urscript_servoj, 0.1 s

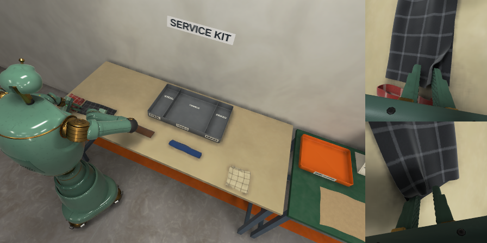R joints 62 32 -98 123 47 -105 -140, 413 -91 27, 61 3 -79, 79 -1 61, 21. L joints 38 60 -70 125 43 -47 165, 405 158 27, 48 -48 -74, -83 4 -56, 18. Torso joints 356. Base. Camera -358 -900 1287, 60 17 -78, 35 -93 7
servoj([1.0809, 0.5625, -1.7108, 2.1476, 0.8194, -1.8392, -2.4383]) # right
rq_move(205) # right
servoj([0.6717, 1.0527, -1.2285, 2.1876, 0.7442, -0.8263, 2.8837]) # left
rq_move(212) # left
set_torso([0.356])
set_base([0.000, 0.000, 0.0000])

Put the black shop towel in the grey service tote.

servoj([1.1040, 0.5692, -1.6877, 2.1453, 0.9127, -1.8195, -2.4696]) # right
rq_move(201) # right
servoj([0.7174, 1.0529, -1.2490, 2.1924, 0.8307, -0.8727, 2.8397]) # left
